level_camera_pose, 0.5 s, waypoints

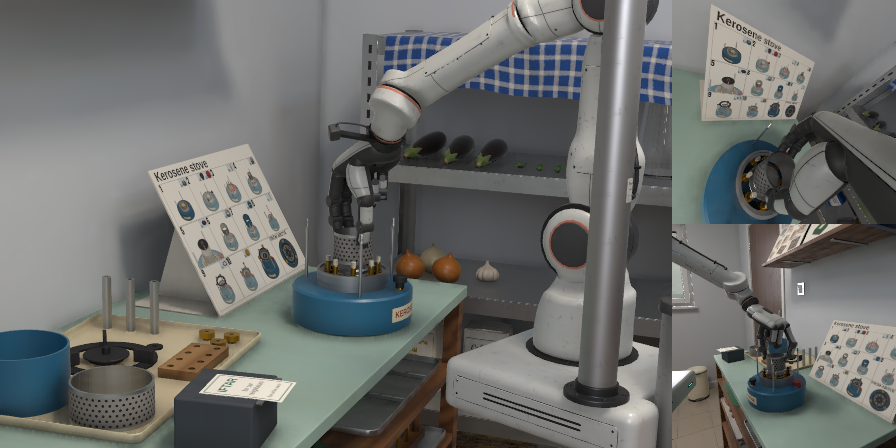R 41 438 1963, 0 100 1, -38 -1 92, 63, tips 22 23 177, 34 107 178, 9 108 178, -14 60 79, -31 59 72. Base. Camera 607, 0 21 98, 100 -2 0
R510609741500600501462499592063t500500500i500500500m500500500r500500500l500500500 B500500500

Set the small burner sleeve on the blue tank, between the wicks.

R511610741500600501462499593049t501516498i499493499m500492498l501500500
